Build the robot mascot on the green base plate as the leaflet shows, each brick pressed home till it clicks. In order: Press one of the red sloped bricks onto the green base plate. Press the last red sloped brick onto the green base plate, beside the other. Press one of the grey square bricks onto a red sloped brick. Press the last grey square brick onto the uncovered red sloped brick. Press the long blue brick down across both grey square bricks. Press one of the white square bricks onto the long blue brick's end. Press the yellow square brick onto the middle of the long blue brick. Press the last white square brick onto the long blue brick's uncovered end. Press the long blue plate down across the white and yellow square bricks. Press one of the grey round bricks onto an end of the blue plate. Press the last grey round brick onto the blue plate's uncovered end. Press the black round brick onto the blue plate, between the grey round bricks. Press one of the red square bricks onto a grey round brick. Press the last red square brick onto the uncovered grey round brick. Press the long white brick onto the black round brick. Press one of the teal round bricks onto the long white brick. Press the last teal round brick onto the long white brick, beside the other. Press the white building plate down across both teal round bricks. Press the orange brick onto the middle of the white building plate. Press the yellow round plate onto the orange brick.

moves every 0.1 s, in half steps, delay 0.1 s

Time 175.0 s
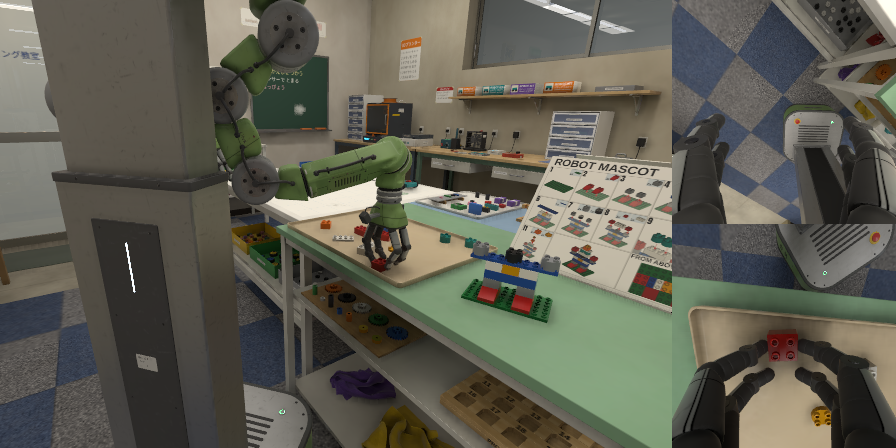C517 R531585454500600500433500574027t518478646i518520646m482513643r482487643e456532438 L392551547500600500596500473126t518574647i518426647m482426647r482574647e381515476

R500480500i500469485m500482491r500518490
R504460497t500525490i500466484m500482492r500518491
R516438490500496500500
R535424481500492500500m500482491
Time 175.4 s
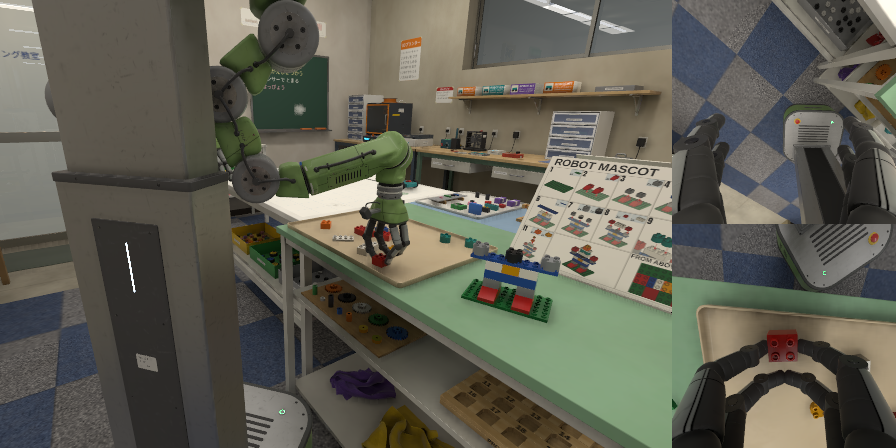C517 R531580454500600500433500574025t518479646i518520645m482505640r482495640e457531438 L393551547500600500596500473126t518574647i518426647m482426647r482574647e381515476

R563420467500490500500
R588424453500488500500
R603430444500486500500
R608436441498486500500
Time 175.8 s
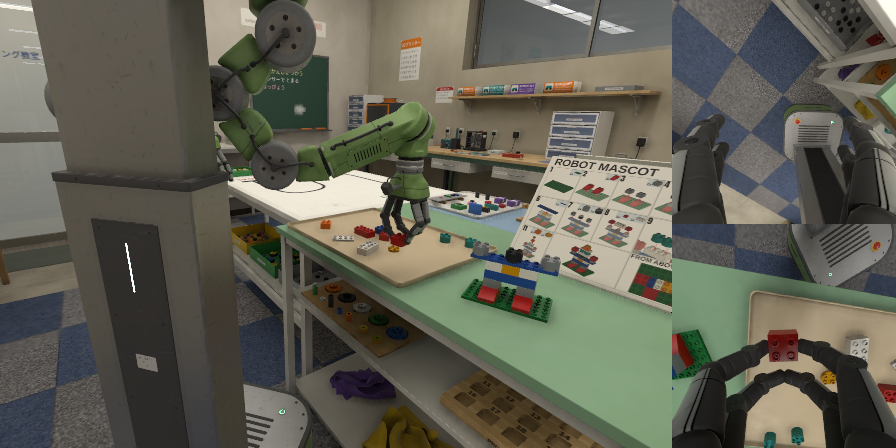C517 R543565448500600500428500570025t518479646i518520646m482505641r482495641e470524441 L392551547500600500596500473126t518574647i518426647m482426647r482574647e381515476

R606446441498486500500
R601456444500488498500
R588468451500490498500
R573476460500490498500
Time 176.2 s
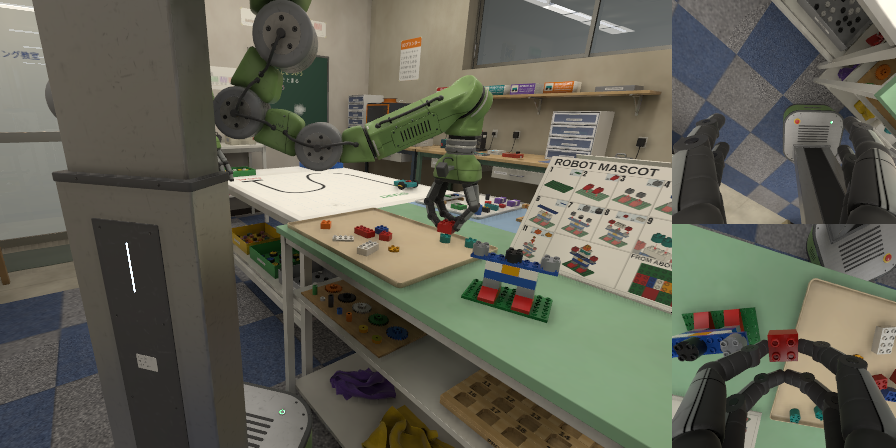C517 R568552435499600500421499562025t518479646i518520646m482505641r482495641e498512440 L393551547500600500596500473126t518574647i518426647m482426647r482574647e381515476

R555484470
R538490478499496496500
R520494488
hold
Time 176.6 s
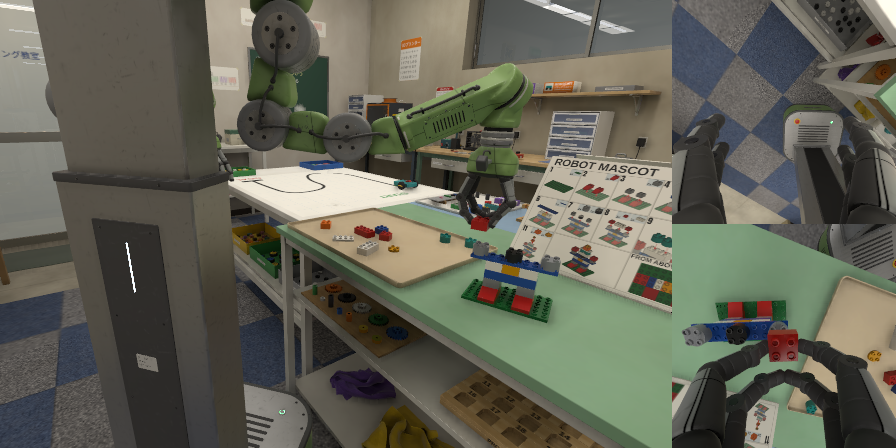C517 R579549429499600500418499558025t518479646i518520646m482505641r482495641e507509438 L393551547500600500596500473126t518574647i518426647m482426647r482574647e381515476

hold
hold
R498500500
hold
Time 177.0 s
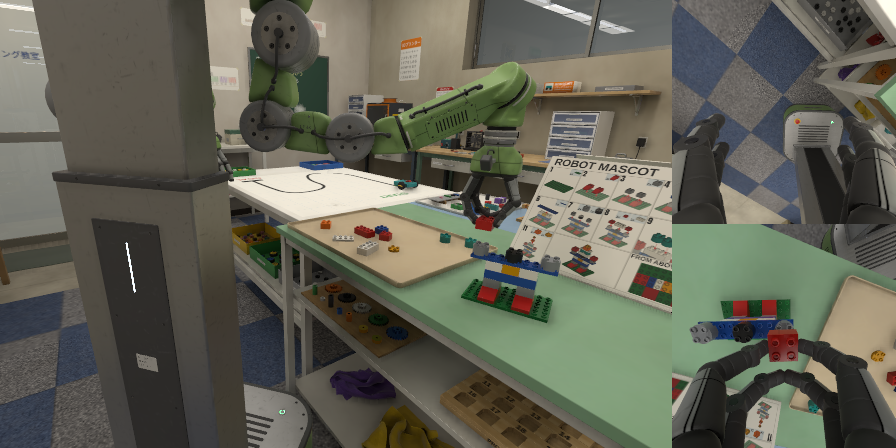C517 R579549429500600500418500558025t518479646i518520646m482505641r482495641e506510438 L393551547500600500596500473126t518574647i518426647m482426647r482574647e381515476

R498500500
hold
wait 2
R496518499500502500500
R495536497
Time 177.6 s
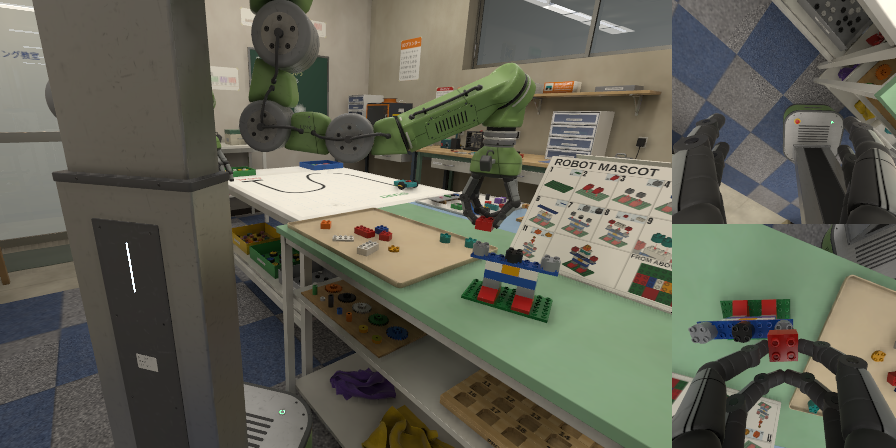C517 R579550429500600500418500558025t518479646i518520646m482505641r482495641e506510438 L393551547500600500596500473126t518574647i518426647m482426647r482574647e381515476

R495538497500502500500
R498528498
R500516500
R502506500
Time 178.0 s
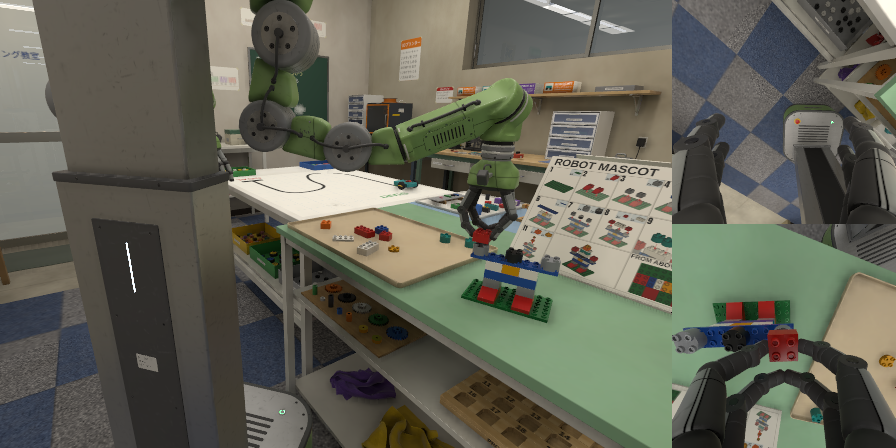C517 R579557429499600500419500559025t518479646i518520646m482505641r482495641e505515438 L393551547500600500596500473126t518574647i518426647m482426647r482574647e381515476

R498502502
R495502503
R494500499
R493500497
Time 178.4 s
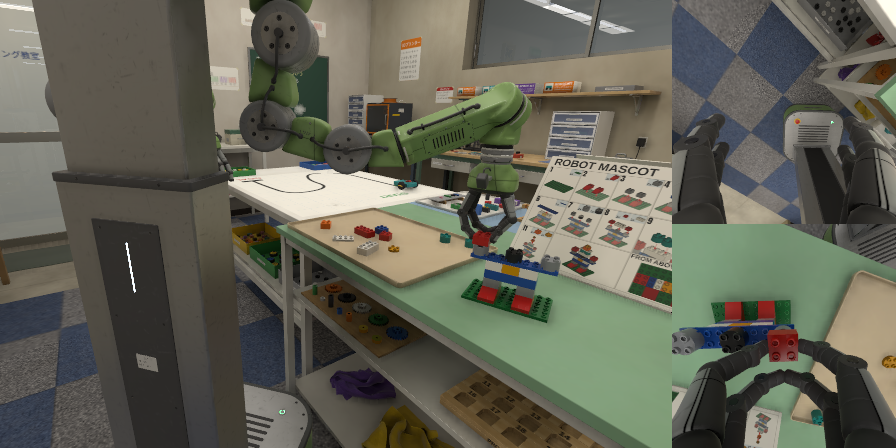C517 R579558429500600500419500559025t518479646i518520646m482505641r482495641e505515438 L393551547500600500596500473126t518574647i518426647m482426647r482574647e381515476

R495500495
R499500494
R503502495
R504502499
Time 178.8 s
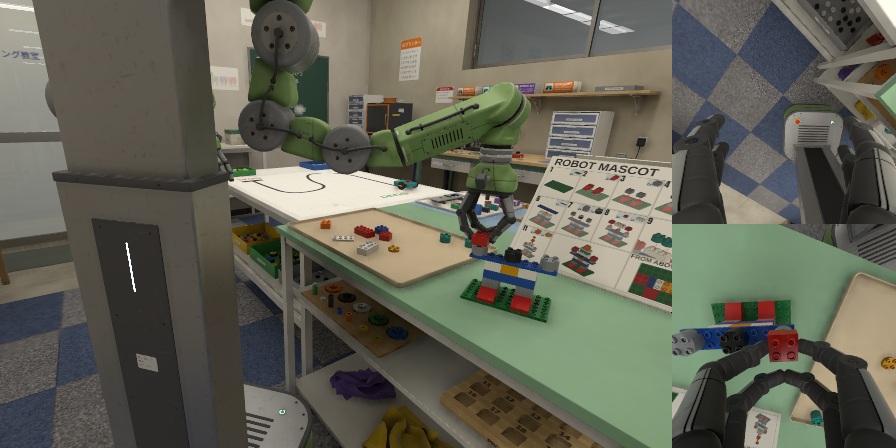C517 R578558428500600500419500559025t518479646i518520646m482505641r482495641e505515438 L393551547500600500596500473126t518574647i518426647m482426647r482574647e381515476

R502502502
R501502504
R498506502
R496510499
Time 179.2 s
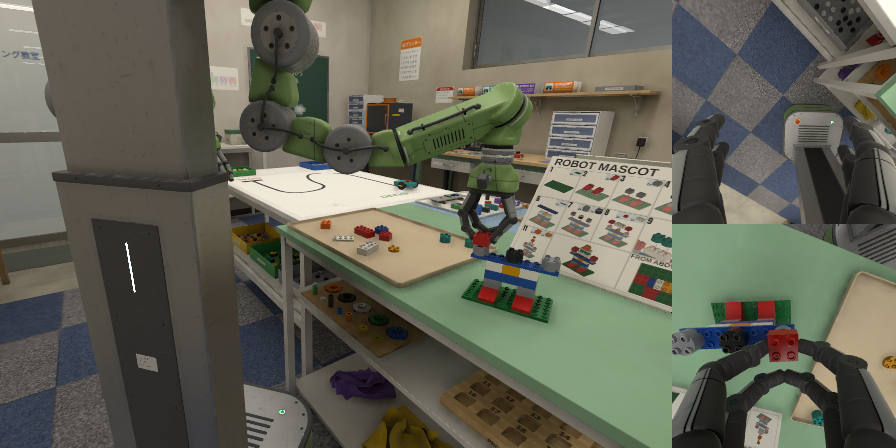C517 R579558429500600500419500559025t518479646i518520646m482505641r482495641e506516438 L393551547500600500596500473126t518574647i518426647m482426647r482574647e381515476

R494514499
R494520499
R496522501500500502500
R494524499
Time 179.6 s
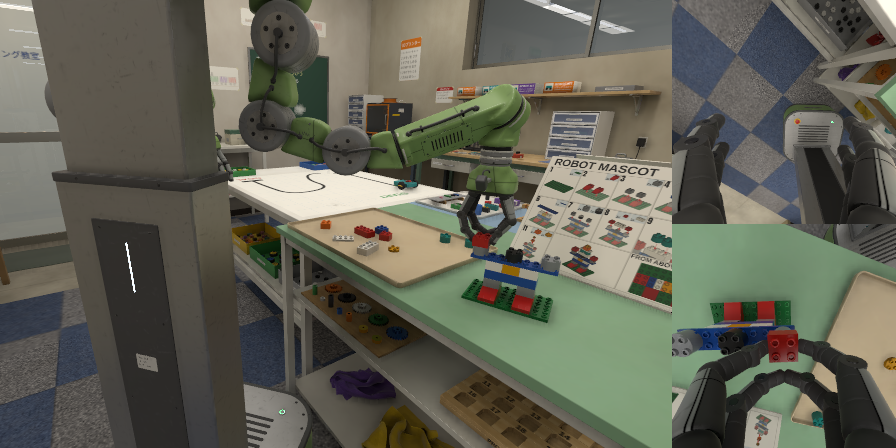C517 R579559429500600500419501559025t518479646i518520646m482505641r482495641e505516438 L392551547500600500596500473126t518574647i518426647m482426647r482574647e381515476

R494524499
R494522499t500519493i500473489m500486493r500514493
R496514499t500507498i500490498m500495498r500505498
R498504498t500499500i500500501m500501500r500499500
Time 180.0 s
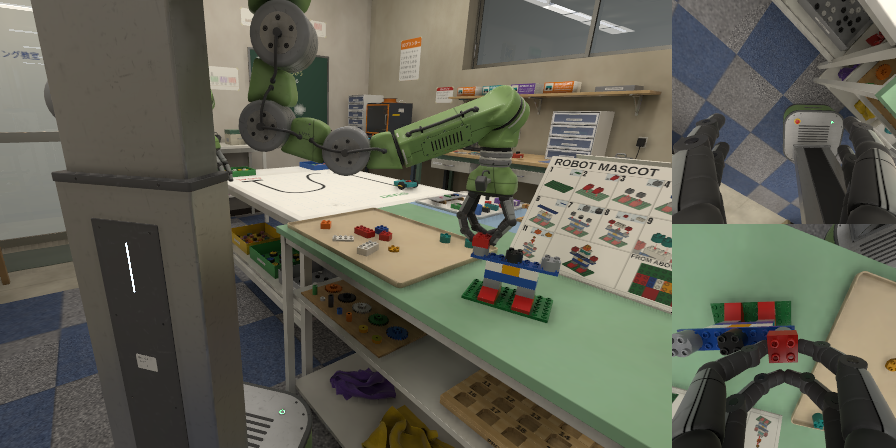C517 R579559429500600499419501559025t518479646i518520645m482505641r482495642e505516438 L392551547500600500596500473126t518574647i518426647m482426647r482574647e381515476

R498500498502500500500i500501500m500501500
R498498498t500499500i500502500m500501500r500499500
R498496500t500499500i500502500m500502500r500498500
R498496500t500495500i500505500m500508501r500492501
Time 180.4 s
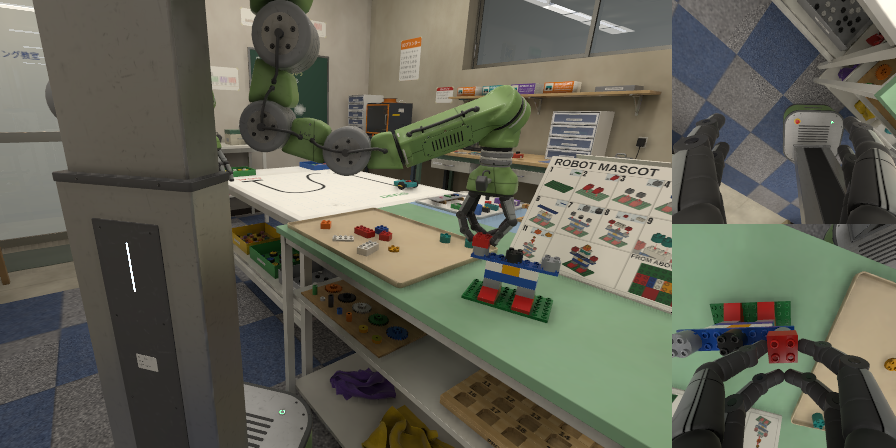C517 R579559428500600499419500559030t518476646i518522646m482507642r482493642e505516438 L393551547500600500596500473126t518574647i518426647m482426647r482574647e381515476

Rt500491500i500507500m500516503r500484503
Rt500493500i500505500m500517503r500483503
Rt500498500m500513503r500487503
Rt500503501m500508502r500492502
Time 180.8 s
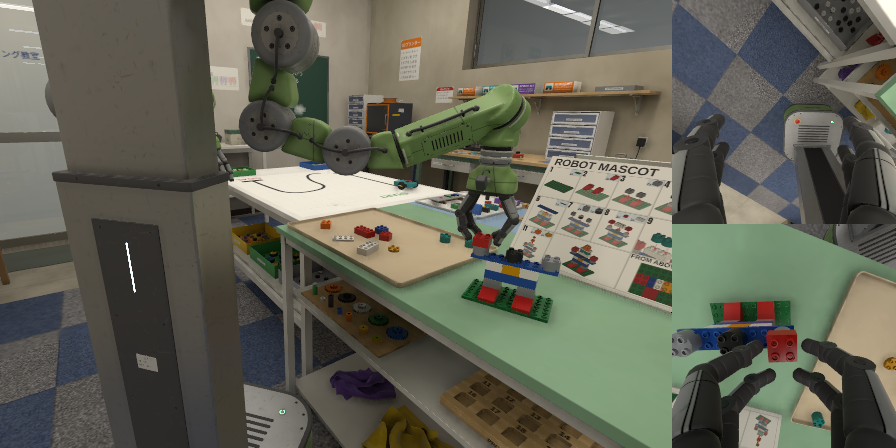C517 R579559429500600499419500559044t518468646i518528646m482523645r482477645e505516438 L393551547500600500596500473126t518574647i518426647m482426647r482574647e381515476

R498498498
hold
hold
R500498498m500501500r500499500
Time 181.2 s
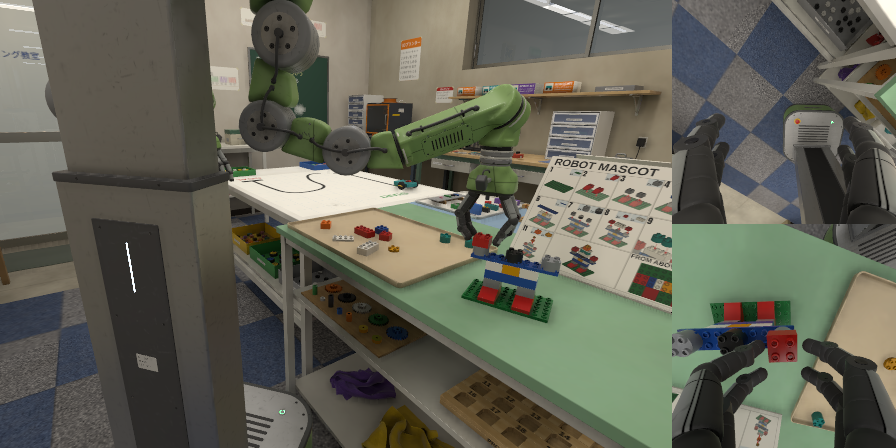C517 R579559429500600499419500559041t518472647i518529646m482528646r482472647e505516438 L393551547500600500596500473126t518574647i518426647m482426647r482574647e381515476

hold
hold
R496478501
R493458507500504500500
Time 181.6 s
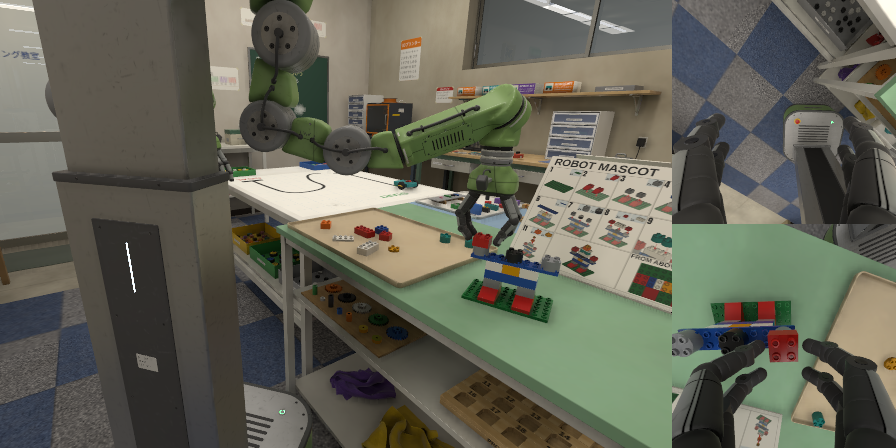C517 R579558428500600499419500559041t518472647i518529646m482529646r482471647e505516438 L393551547500600500596500473126t518574647i518426647m482426647r482574647e381515476

R481452535500518500500
R466464564500534500500
R453484589500550500500
R446502605502558500500
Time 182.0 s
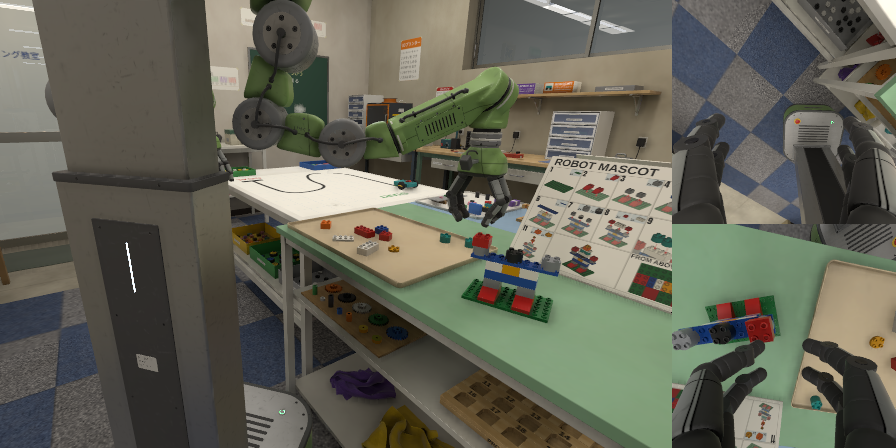C517 R574550438501600499430501572041t518472647i518529646m482529646r482471647e502513440 L393551547500600500596500473126t518574647i518426647m482426647r482574647e381515476

R443520612502562502500e454524524
R443532612502562502500e457520521
R445540609500562502500e460522516 Le500498500
R445542607502564502500
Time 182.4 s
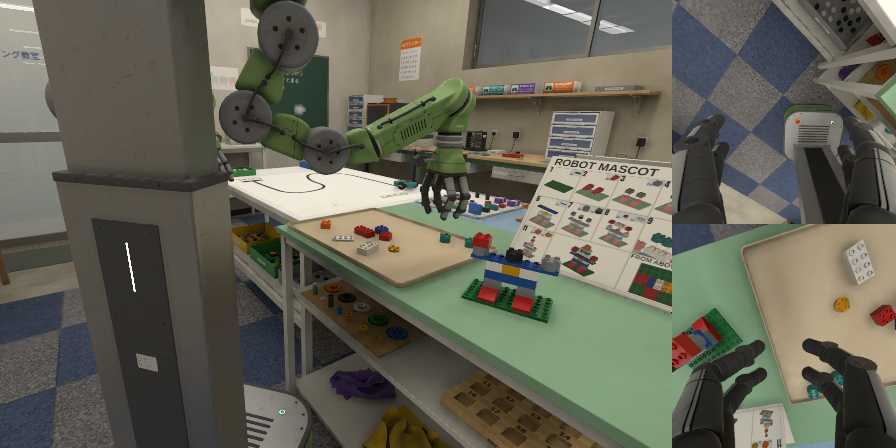C517 R561556464500600499473501596041t518472647i518529646m482529646r482471647e491518446 L393551547500600500596500473126t518574647i518426647m482426647r482574647e381515476

R445544607502564500500e472520512
R447544607502562500500e478518513 Le500496500
R448542603502558502500
R452538592504554501500
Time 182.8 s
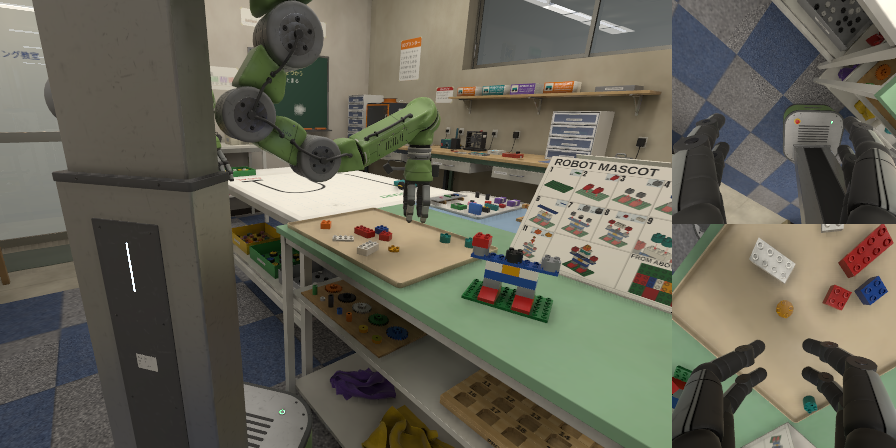C517 R550565486500600498518502598041t518472647i518529646m482529646r482471647e487524449 L393551547500600500596500473126t518574647i518426647m482426647r482574647e381515475

R461530578504546499500
R466526564502538500500
R473520548502526500500
R481514535502516500500
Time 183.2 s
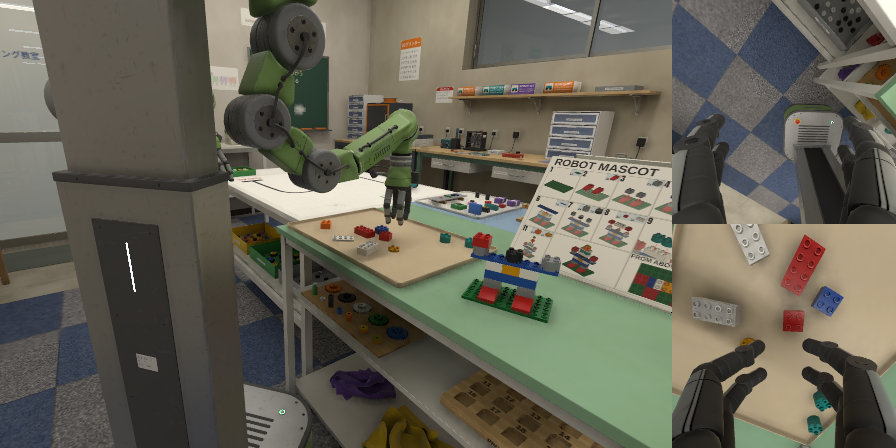C517 R544570499500600499543501591041t518472647i518529646m482529646r482471647e487529452 L393551547500600500596500473126t518574647i518426647m482426647r482574647e380515475

R490506518
hold
hold
hold
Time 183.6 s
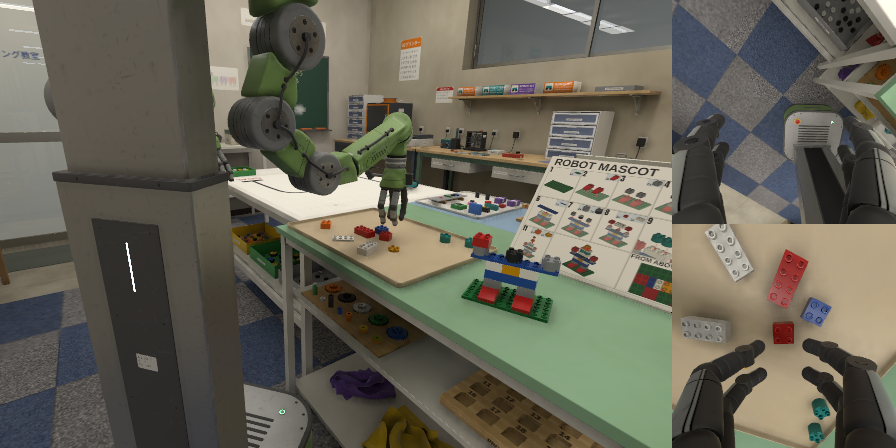C517 R542572502500600499547500588041t518472647i518529646m482529646r482471647e487531453 L393551547500600500596500473126t518574647i518426647m482426647r482574647e380515475

R500500498
hold
R500512498
R500536498502500502500
R500550498
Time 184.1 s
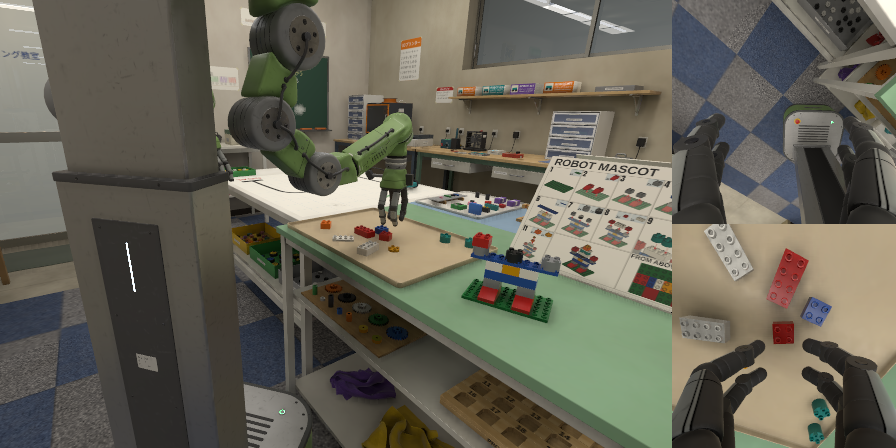C517 R542574502500600499547500588041t518472647i518529646m482529646r482471647e487533453 L393551547500600500596500473126t518574647i518426647m482426647r482574647e380515475

R500548498
R498536498t501506499i500495500m500495500r500505500
R498524498i500490500m500490500
R500514500t500506499i500496500m500495500r500505500
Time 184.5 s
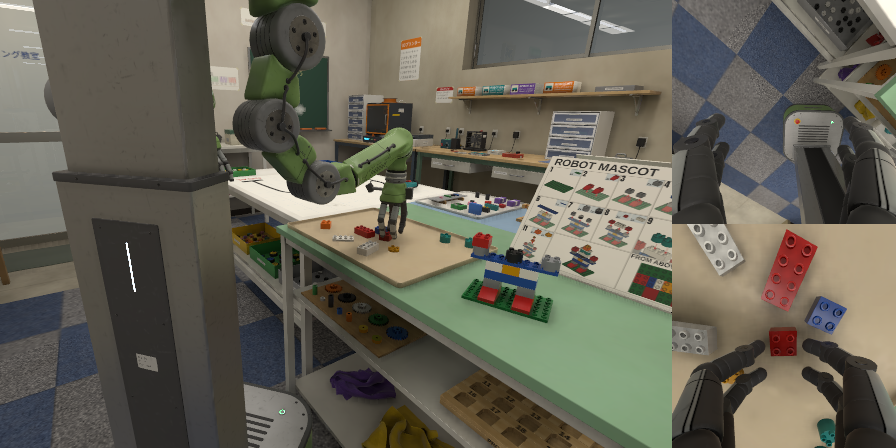C517 R542582502499600500547500588039t518473647i518528646m482528646r482472647e486536452 L393551547500600500596500473126t518574647i518426647m482426647r482574647e380515475

Rt500504500i500496500m500495500r500505500
R500502498t500499500i500501500m500497500r500505500
Rt500503500i500495499m500495499r500505499
Rt500512496i500481494m500483494r500517494
